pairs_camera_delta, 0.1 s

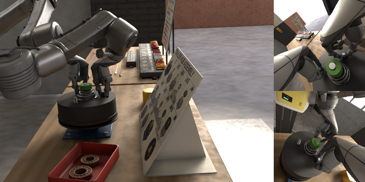R -115 4 1165, 5 95 31, -64 -21 74, 8, tips 16 34 134, 16 69 136, 7 47 80, -10 44 71. L -201 -8 1214, 5 96 29, -47 28 -84, 8, tips 16 -33 134, 17 -68 136, 7 -47 80, -11 -43 71. Base. Camera 487, -4 -95 -30

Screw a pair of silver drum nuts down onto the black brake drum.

R: position x=+0 y=+0 z=+0 rotation rx=-0.7 ry=-3.7 rz=-0.9 grip=-8 thumb thumb_x=+1 thumb_y=+9 thumb_z=-2 index index_x=+2 index_y=-10 index_z=-2 middle middle_x=+0 middle_y=+0 middle_z=-1 ring ring_x=+0 ring_y=+0 ring_z=-1 | L: position x=+0 y=+0 z=-1 rotation rx=+0.7 ry=-3.7 rz=-0.8 grip=-8 thumb thumb_x=+0 thumb_y=-6 thumb_z=-2 index index_x=+1 index_y=+7 index_z=-2 middle middle_x=+0 middle_y=+0 middle_z=+0 ring ring_x=+0 ring_y=+0 ring_z=-1
